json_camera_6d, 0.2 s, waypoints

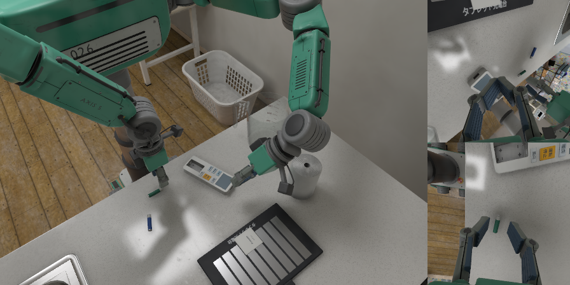R -141 90 806, 5 64 77, 53 63 -56, 32. L 56 95 755, -61 55 57, -64 9 -77, 0. Base. Camera 729, -5 -64 -77
{"right": {"position": [-0.141, 0.090, 0.806], "rotation": [0.844, -0.438, 0.309, 0.533, 0.633, -0.561], "gripper": 0.032}, "left": {"position": [0.056, 0.095, 0.755], "rotation": [0.469, 0.833, -0.293, -0.635, 0.088, -0.767], "gripper": 0.000}, "base": [0.000, 0.000, 0.000]}

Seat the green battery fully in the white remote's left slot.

{"right": {"position": [-0.142, 0.091, 0.806], "rotation": [0.845, -0.438, 0.309, 0.533, 0.633, -0.561], "gripper": 0.032}, "left": {"position": [0.056, 0.095, 0.755], "rotation": [0.470, 0.833, -0.293, -0.635, 0.089, -0.767], "gripper": 0.000}, "base": [0.000, 0.000, 0.000]}
